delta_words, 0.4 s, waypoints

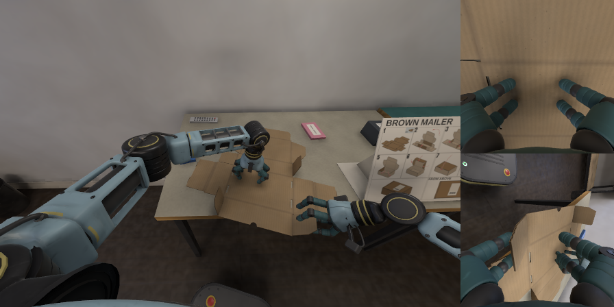R 225 498 203, -68 71 19, -68 -70 19, 60, tips 19 -38 120, 19 38 120, -19 38 120, -19 -39 120. L 79 546 394, 0 100 0, 97 0 -26, 59, tips 19 38 120, 19 -38 120, -19 -38 120, -19 38 120. Base. Camera 553, 0 72 69, 100 0 0

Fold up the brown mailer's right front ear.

R left 56 up 31 away 17 tipnear 1 tipright 2 close 1t500501499i500501501m500500500r500501500 L left 1 down 7 tipaway 0 open 1t500502501i500500501m500498501r500503502 B500500500
